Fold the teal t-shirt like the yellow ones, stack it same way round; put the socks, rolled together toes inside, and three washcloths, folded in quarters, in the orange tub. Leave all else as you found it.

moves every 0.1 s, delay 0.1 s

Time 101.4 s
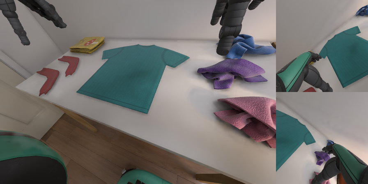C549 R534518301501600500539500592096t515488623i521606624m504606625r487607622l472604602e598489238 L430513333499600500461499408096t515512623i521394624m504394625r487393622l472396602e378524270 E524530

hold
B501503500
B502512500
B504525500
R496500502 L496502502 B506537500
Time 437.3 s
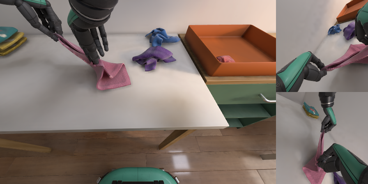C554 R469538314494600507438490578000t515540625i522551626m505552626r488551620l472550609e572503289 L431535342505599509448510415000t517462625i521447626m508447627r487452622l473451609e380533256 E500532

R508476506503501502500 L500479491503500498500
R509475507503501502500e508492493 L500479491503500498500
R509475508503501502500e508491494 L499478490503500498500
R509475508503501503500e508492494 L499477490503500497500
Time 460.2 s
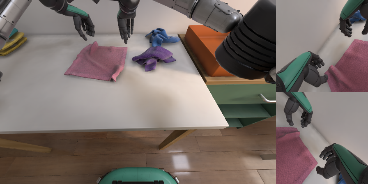C553 R484556377500600500471500596030t515524624i521570625m504570625r488570621l473572610e551517294 L437556386501600501458501409032t515477624i521430625m504430625r488429621l472427609e412533287 E500532

R496511498e500501500 L495512498500497500500
R496511497 L495512498500497500500
R496513497500500499500 L496513498499497501500
R498510499 L496510499
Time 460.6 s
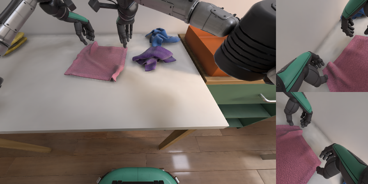C554 R482561376500600500471500596030t515524624i521570625m504570625r488570621l473572610e551518294 L435561386500600500461500408032t515477624i521430625m504430625r488429621l472427609e410536285 E500532

R498508498 L497508499500498500500
L498504499
R500501499
R500500500
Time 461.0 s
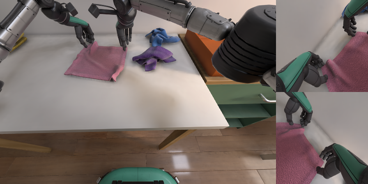C554 R481564376500600500471500596030t515524624i521570625m504570625r488570621l473572610e551520294 L434564385500600500464500407032t515477624i521430625m504430625r488429621l472427609e409538284 E500532

hold
L500500500
R500500500 L500501500
R500502500 L500502499
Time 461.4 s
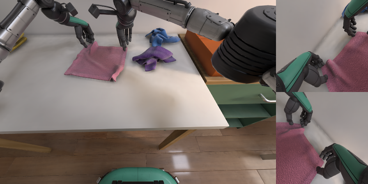C554 R481564376500600500471500596030t515524624i521570625m504570625r488570621l473572610e551520294 L434564385500600500464500407032t515477624i521430625m504430625r488429621l472427609e409538284 E500532

R500503500 L500502499
R500502499 L500502500
R500502499 L500503500
R501503500 L500503500
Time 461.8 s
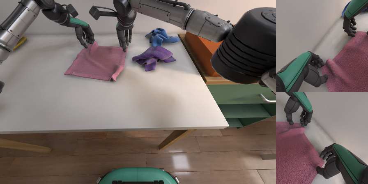C554 R481565376500600500471500596030t515524624i521570625m504570625r488570621l473572610e551520294 L434565385500600500463500407032t515477624i521430625m504430625r488429621l472427609e409539284 E500532

R500503500 L500503500
R500503500 Lt500500501
R500504500
Ri500499500m500499500 L500503500
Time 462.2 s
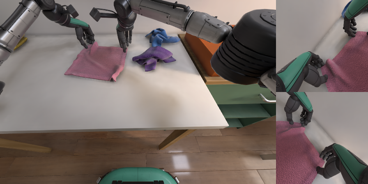C553 R481566376500600500471500596030t515524624i521570625m504570625r488570621l473572610e551521295 L434565386500600500463500407032t515477624i521430625m504430625r488429621l472427609e409539284 E500532

hold
Lt500501500
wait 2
Rt500505500i500496500m500496500r500495500l500495500 L500504500t500495500i500504500m500505500r500505500l500505500
R501503499 L499503499
R501503497i500496500m500496500 L498503498i500504500m500505500r500505500l500505500
R501503497t500505500i500496500m500496500r500495500l500495500 L498504497t501494500i500505500m500505500r500505500l501505500
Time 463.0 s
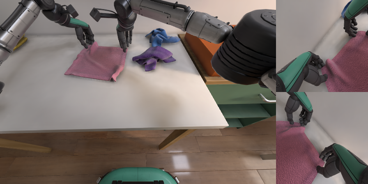C553 R481566376500600500471500596024t515527624i521567625m504566625r488566621l473568610e551521295 L433565385500600500463500407025t515473625i521433625m504434625r488433621l472431609e408539284 E500532

R501504498t500504500i500496500m500496500l500494500 L499504497m500505500r500505500l501505500
R501504497t500504500i500496500m500496500r500495500l500494500 L499503497t500495500i500505500m500505500r500505500l500505500
R501503497t500504500i500495500m500496500r500495500l500494500 L499504498t500495500i500505500m500505500r500505500l500505500
R501503497t500504500i500495500m500496500r500495500l500494500 L499504498t500495500i500505500m500505500r500505500l500505500
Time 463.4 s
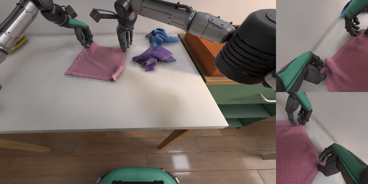C553 R482566374500600500471500596014t515532624i521563625m504562625r488561621l473561610e553521295 L433565384500600500464500407014t514468624i521438625m504439625r488439622l472437609e407540283 E500532

R501504498t500504500i500495500m500495500r500495500l500494500 L499504498t501495500i500505500m500506500r500505500l500505500
Rt500504500i500495500m500495500r500495500l500494500 Lt501494500i500506500m500506500r500505500l500505500
Rt500504500i500495500m500495500r500495500l500494500 L499504500t501494500i500506500m500507499r500505500l500505500
Rt500505500i500495500m500495500r500495500l500494499 Lt501498499i500507499m501503498r500505500l500505500
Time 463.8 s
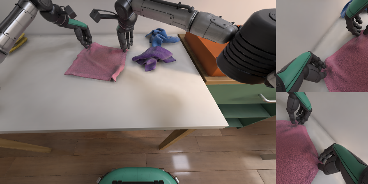C553 R482566374500600500471500596005t515536624i521557626m504557625r488555622l472554610e554521295 L433565383500600500464500407008t514465625i521443626m503442627r488445622l472443609e406540283 E500532

Rt500505500i500494500m500494500r500495500 Li500508499m501502498r500505500l500505500
Rt500506499i500494499m500494499r500495500 L499504500i500508498r500505500l500505500
R501504500t500502499i500492498m500493499r500496500 Lt500495499i500504499m500503499r500503500l500503500
Rt501510497i499494498m501496498 Lt501483495i499509496m500506498
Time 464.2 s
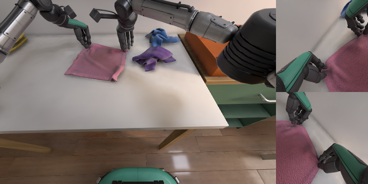C553 R482566374500600500471500596001t515537625i521553626m503553626r488549622l472549609e554521295 L433565383500600500464500407006t515466625i522447626m504443626r488451622l472450609e406540283 E500532

R500504500t502524491i498487495m501494496 L500504500t503471488i498515493m501509496
Rt504536483i498482491m501491494 Lt504463482i497520490m501512494
Rt505539480i498479490m501491495 Lt504465482
hold
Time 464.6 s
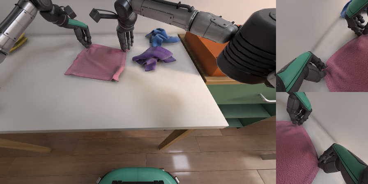C553 R482566373500600500471500596000t515539625i520553626m503550625r488547622l472549609e554521295 L433565383500600500464500407002t516462624i523447626m504444626r488452622l472450609e406540282 E500532

Lr500501500
hold
R501500499 L499500499
R501495497501500500500 L499495497501501500500
R500489495502500501500 L499489495502501499500
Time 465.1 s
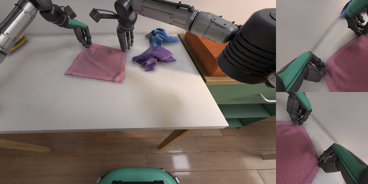C553 R482566373500600500471500596000t515540625i521553626m504551625r488547622l472549609e554521295 L433565383500600500464500407001t516461624i523447626m504444626r488453622l472450609e406540282 E500532

R500483493503500501500m500490495 L499485492502501499500
R500481491503500501500 L500483490503501499500
R500483489503500501500 L499484489503501498500i496521490
R500483488504499501500i497478490 L499484488504502498500
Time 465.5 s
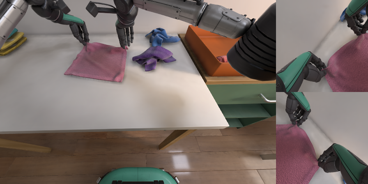C554 R482560370499600504471496596000t515541624i521553626m503550625r488547622l472549609e558518294 L432559380501600504462504407001t516461624i523447626m504444626r488453622l472450609e402540280 E500532

R500483487505499502500 L499483486505502498500
R500483484505499502500 L499482484505502497500t504466483
R500483481506498502500i496478490e518490496 L498483481506502497500
R500484480507498502500 L498484480506502497500l501501500
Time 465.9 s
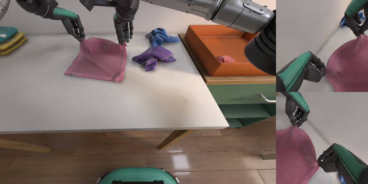C554 R482553366497599510470489595000t516542624i523552626m502549624r488547622l472549609e565515293 L432553375504599510460511409001t515461624i521446626m503443626r488453622l472450609e396540274 E500532

R500487479507498502500 L497487479506502497500
R500492479507498502500 L498491478506502496500
R500497479507498503500t504535482 L498496478506502496500
R499500479507499503500 L498500478507502496500
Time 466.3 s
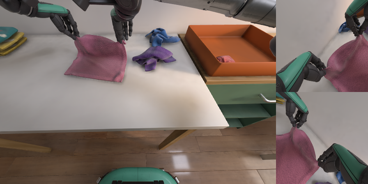C554 R482546356493597522468477592000t516542624i522552626m502549624r488547622l472549609e573512291 L431546366510597520458523412001t515460624i521446626m503443626r488453622l473451609e388542265 E500532

R499502479506499503500 L497502478507502496500
R500504480506498502500t504535481i496477489e512501496 L497503479506502496500i498523490e482494468
R501505481507498502500m503491495e512500496 L498504480506502497500m501513494
R500506482506498502500e510502497 L499505482505502497500
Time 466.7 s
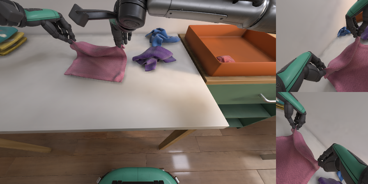C554 R481547348488594532467466588000t516542624i522553626m502549625r488547622l472549609e579513290 L430547357516594530458534416001t515460624i521445627m503443626r488453622l473451609e380542252 E500532

R500507484505499502500e506507499 L499507483505502497500
R500506489504499501500e505506499 L498505488503502498500
R500503494t503535481 L499503494501501499500t504466482
R500500499500500500500
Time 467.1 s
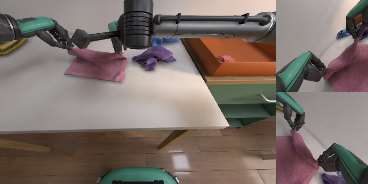C554 R481549341485591538467459585000t517542624i523553626m506550625r488547622l472549609e582515289 L430549351519591536457541420001t515460624i521445627m502444626r488453622l473451609e375537240 E500532

R500501500
hold
hold
R500501496 L500500496501500500500
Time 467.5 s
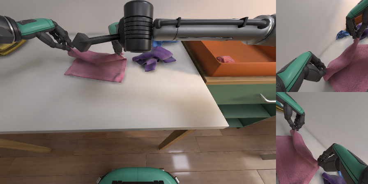C553 R481550341485591539466458584000t517542624i523553626m506550625r488547622l472549609e582515289 L430550350520591536457542420001t515460624i521445627m502444626r488453622l473451609e375537240 E500532

R500503492501499501500 L499502492501501499500
R500505489502498501500 L498505489502501499500
R500506488503498501500 L499506488503501499500
R500507486503498501500 L499508487503501498500
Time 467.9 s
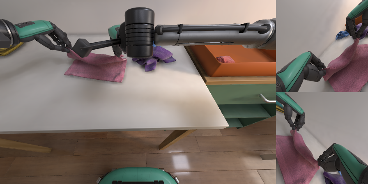C553 R481551338483590540466457583000t517542624i523553626m506550625r488547622l472549609e583516289 L430551347521590538456543421001t515460624i521445627m502444626r488453622l473451609e373533236 E500532

R500509485503497501500 L498509486502501498500
R500510485503497502500 L498510486502501499500i498524489
R501511485503498502500e506504498 L498510486503501499500
R501511486503498501500e505504499 L498511487503501498500
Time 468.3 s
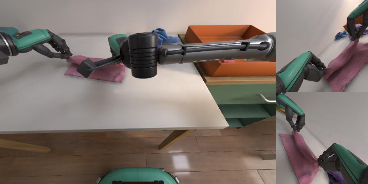C553 R481554333481588543464453580000t517542624i523553626m506550625r488547622l472549609e586520288 L429554343524588541456547423001t515460624i521445627m502444626r488453622l473451609e372524227 E500532

R501511486503498501500 L498511488503501498500
R501512488502498501500 L499511490502501498500
R501510490502498501500 L499510491502501499500t505468483
R501509491502498501500 L498509492502501499500
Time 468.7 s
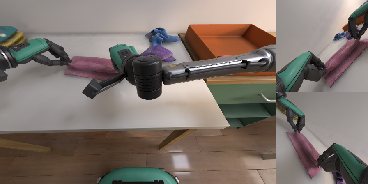C554 R481559326477586546462448577000t517542624i523553626m506550625r488547622l472549609e587522287 L429559337527585544456552427000t515458623i522445627m503447625r488453622l473451609e372517222 E500532

R500508493502498501500 L499508494
R500504496
L500502499500500500500
hold
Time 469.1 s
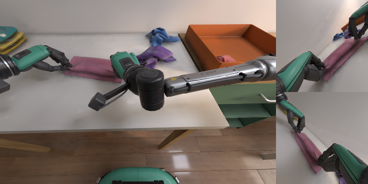C554 R481562323475584548461446575000t517542624i523553626m506550625r488547622l472549609e589525287 L428562334529584546456554428000t515458623i522445627m503447625r488453622l473451609e372518220 E500532

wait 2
R500500500t503534482i496478490m499490495 Lt505469484i497523489l500499500
Rt501521489i497488495m499498497r499507501l498506501 Lt503481491i498513494m502502497r499493501l499494501
Rt499497498i498505499m498511500r499515501l498514502 Lt501504499i499495499m501491499r499484501l498487501
Rt499481500i499516499m498519500r500518500l499520501 Lt500518501i499492498m501485500r500483500l500480500
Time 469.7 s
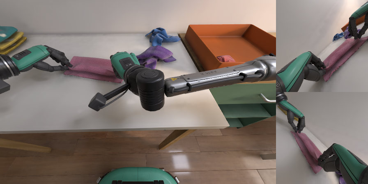C554 R481562323475584548461446575000t516543624i522553627m506550625r488548622l472550609e589525287 L428562334529584546456554428000t515458623i522444627m503446625r488452622l473450609e372518219 E500532

Rt499478501i498517499m499520501l501516500 Lt501521502i499487499m500485501r500482500l500483500
Rt499481501i499514499m500514501r501508499 Lt501521502i499486498m501487501r501489499l501492499
Rt500493500i500505499m500505500r500507500l501505499 L500499500t500508501i499489499m501491501l501495499
Rt500497500m500501500r500505500l501503499 Li499493499m501495500
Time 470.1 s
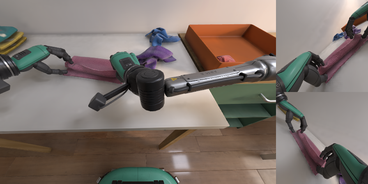C554 R481562323475584548461446575030t515525624i521570626m504570625r488566622l472570610e589525287 L428562334529584546456554428030t515475624i521431625m504430625r487431622l472430610e372518219 E500532

Ri500499500m500499500 Ll500497500
Rm500499500 Lt500497500i500496500r500501500l500499500
Lt500492498i500502500m500503499l500501500
R500499500497500499500t500497501 L500500499498500501500t501485497i500506500m500505499l500501500
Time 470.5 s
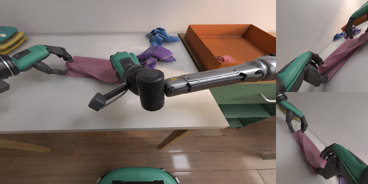C554 R481562323475584548461446575032t515524624i521571625m504571625r488571622l473573609e589525287 L428562334529584546456554428036t515475624i521424624m504424625r488429622l472427609e372518220 E500532

R499499499495499497500 L501498499496500503500t501480494i500511499m500507498
R499498498495498497500 L501497498495500504500t501485496m500505499
R499498497494498497500e499489500 L501498497494500504500t499514503i500500501m500501501r500499500l500499500
R499499497493499496500 L500498497494500504500
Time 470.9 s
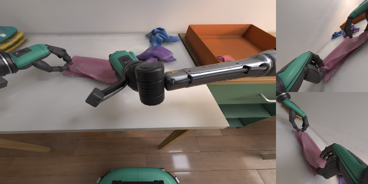C554 R481562322477588542458452577033t515523625i521571625m504571625r488571622l473573609e588523287 L428562333525588541454547425009t516456619i521434624m504431624r488430622l472428609e373515220 E500532

R499499496493499496500 L500498496494500504500
R499498495493499496500 L500498495493500504500
R498498494493500496500 L500499494493501504500
R498499493493500496500t500501500 L499499493493501504500
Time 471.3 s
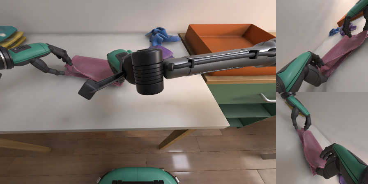C554 R481561321481592533454462581034t515522625i521571625m504571625r488571622l473573609e587519287 L428561331520592533452538421031t515476624i521430625m504430625r488429622l472428609e373512221 E500532

R497499492493500496500 L499499493493500504500
R498498492494500497500t500502500 L499499492494500504500
R498497491494500497500 L499498491494500504500
R497497490494500497500 L499496490495500503500e502489497
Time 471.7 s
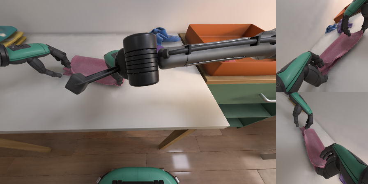C554 R480561317487596524453473584033t515522625i521571625m504571625r488571622l473573609e584516288 L427561328514596523450527418032t515476625i521430625m504430625r488429622l472428609e373511222 E500532

R497495490495500497500 L499496490495500503500
R498494492496500497500 L499495491495500503500
R499495493496500498500 L500496493496500502500
R499493496496500498500 L500493496497500502500
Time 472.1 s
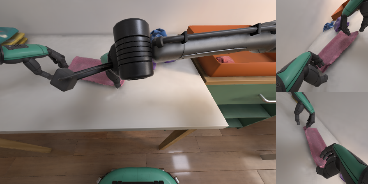C553 R479560313491598516452482586032t515523625i521571625m504571625r488571622l473573609e582514289 L426560324509598516449518416032t515477625i521430625m504430625r488429622l472428609e374508221 E500532

R499492497497500498500 L500492497497500502500
R499491497498500499500 L499491497497500501500
R499490497498500499500 L500490498498500501500
R499489498498500499500e497491499 L500489499498500501500
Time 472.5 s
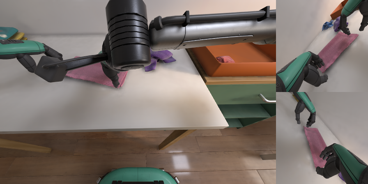C553 R479557311493599511451487586032t515523625i521571625m504571625r488571622l473573609e580512289 L426557322507599511449513415032t515477625i521430625m504430625r488429622l472428609e374507221 E500532

R500490499498500499500 L500491499498500501500
L500494499
R500498500
hold
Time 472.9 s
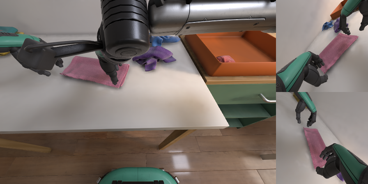C554 R479553311495599509451490587032t515523625i521571625m504571625r488571622l473573609e580509289 L426553322506599509449511415032t515477625i521430625m504430625r488429622l472428609e374507221 E500532

hold
R498497503500497500500t500497500i500503500m500503500r500503500l500503500 L497498501500501500500
R496494507499495499500t500494500i500506500m500506500r500506500l500506500 L495496502
R494493511499493499500m500505500 L493494502499502501500
R491492513499490499500 L490492502499502501500
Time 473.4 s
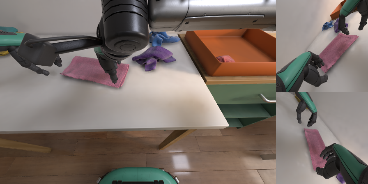C554 R478552312495600508448490585037t515521625i521573625m504573625r488573622l473575609e579510289 L425552322506599509448511415032t515477625i521430625m504430625r488429622l472428609e374508221 E500532

R490492514499488499500 L488491503499502501500
R489491515498487499500 L487491504499503501500
R488493517498486499500 L486491505499503501500
R487495518498486499500 L486492505498503501500e499506508
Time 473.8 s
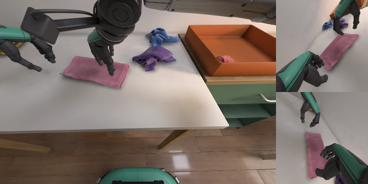C554 R474549318496600506434493575043t515518625i521577625m504576625r488577622l473579609e577511290 L420549323504600507445509417032t515477625i521430625m504430625r488429622l472428609e373511223 E500532

R486497517499485499500 L486493505498503501500e499507508
R486499516499484499500 L485493505499503501500
R486501516499484499500e482506505 L485493506499503501500
R486502515499485499500e481505504 L486494506499504501500
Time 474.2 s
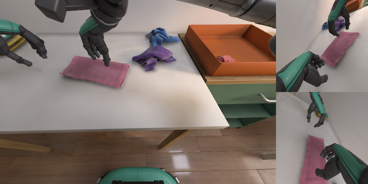C554 R468547326497600502419496559044t515518625i521577625m504576625r488577622l473579609e571513292 L414546325504600505441506420032t515477625i521430625m504430625r488429622l472428609e373514226 E500532

R486504513499486499500e480506504 L486495505499504501500
R487505512500487499500 L487495505500503501500
R488505511500488499500 L489497505500503500500
R490505509500489499500 L491497505499503500500
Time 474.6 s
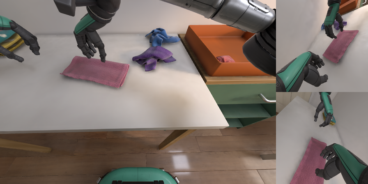C554 R462549332499600500408499540044t515518625i521577625m504576625r488577622l473579609e562516294 L408543328503600503436504423032t515477625i521430625m504430625r488429622l472428609e374510229 E500532

R492505507500491499500 L493498504499502501500
R494504505500494500500 L495498503500501501500
R497502502500497500500 L497498501
L499499500
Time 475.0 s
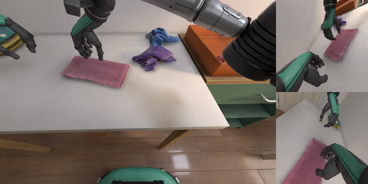C554 R458552335500600500404500528044t515518625i521577625m504576625r488577622l473579609e556519294 L405543330502600502434503425032t515477625i521430625m504430625r488429622l472428609e375507230 E500532

R500499500
R500500500500500500500 L500500500
hold
hold
R500503500
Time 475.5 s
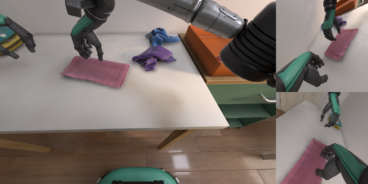C554 R458552336500600500404500527044t515518625i521577625m504576625r488577622l473579609e555519294 L404543330502600502434503425032t515477625i521430625m504430625r488429622l472428609e375507231 E500532

R500508500
R500513499
R499516499
R499517499500499500500
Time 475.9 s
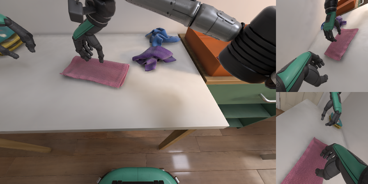C554 R458554336500600500404500527044t515518625i521577625m504576625r488577622l473579609e555521294 L404542330502600503434503425032t515477625i521430625m504430625r488429622l472428609e375507231 E500532

R500516499
R500514499
R500511499
R500506500
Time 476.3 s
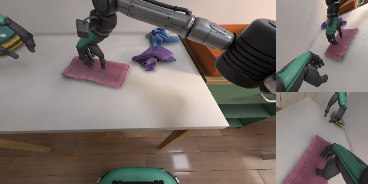C554 R457562335500600500403500526044t515518625i521577625m504576625r488577622l473579609e556524295 L404542330502600502434503425032t515477625i521430625m504430625r488429622l472428609e375507231 E500532

hold
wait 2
R500500499
R500501499
R500502500
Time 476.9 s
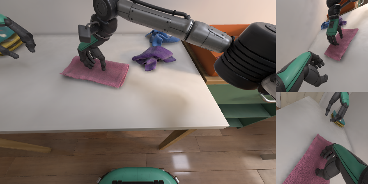C554 R457564335500600500403500526043t515518625i521576625m504576625r488577622l473579609e556525295 L404543330502600503434503425032t515477625i521430625m504430625r488429622l472428609e375507231 E500532

R500503500
R500503500
Rm500501500
hold
Rt500500499
R500503500i501500501
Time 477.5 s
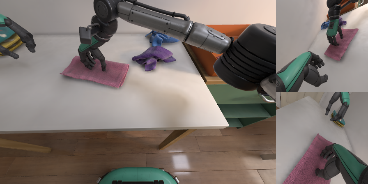C554 R457564335500600500403500526044t515517625i521576625m504576625r488577622l473579609e556526295 L404543330502600503434503425032t515477625i521430625m504430625r488429622l472428609e375507231 E500532

Rm500501501
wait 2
Rt500502501i500496500m500498501r500497500l500496500
Rt500504500i500493499m500495500r500495500l500494500
Rr500495500l500494500
Rt500505500i500494500m500495500r500495500l500495500
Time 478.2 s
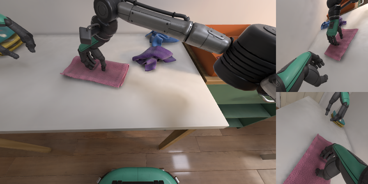C554 R457564335499600500403499526039t515519624i521572625m504573625r488573622l473574609e556526295 L404543330502600503434503425032t515477625i521430625m504430625r488429622l472428609e375507231 E500532

R501502500i500496500m500495500r500495500l500495500
Rt500504500i500496500r500494500l500495500
Rt500504500i500494500m500495500r500494500l500495500
Rt500505500m500495500r500494500l500495500
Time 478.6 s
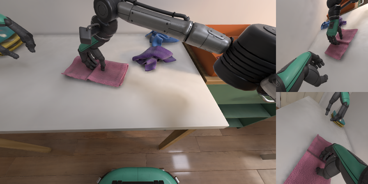C554 R457564335500600500403500526030t515522624i521568625m504568625r488567622l473568609e556526295 L404542330502600503434503425032t515477625i521430625m504430625r488429622l472428609e375507231 E500532

R501503499t500505500i500495500r500494500l500495500
Rt500505500i500494500m500496500r500494500l500495500
Rt500505500i500494500m500496500r500494500l500495500
Rt500506500i500494500m500496501r500494500l500495500
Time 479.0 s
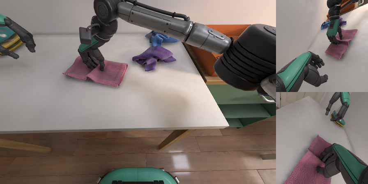C554 R457564335500600500403500526021t515526625i521562626m504562625r488560622l472562609e556526295 L404542330502600503434503425032t515477625i521430625m504430625r488429622l472428609e375507231 E500532

Rt500506500i500493500m500496501r500494500l500495500
Rt500507499i500493499m500495500r500494499l500495500
Rt500507500i500492499m500494500r500494499l500495500
R501503500t500507500i500492499m500494500r500494500l500495500
